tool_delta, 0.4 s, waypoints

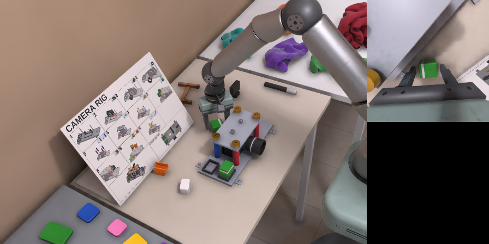R 14 1036 1103, 0 100 0, -97 0 -25, 63. Base. Camera 1063, -7 68 73, 99 10 0

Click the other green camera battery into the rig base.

R500500500500499500474 B500499500
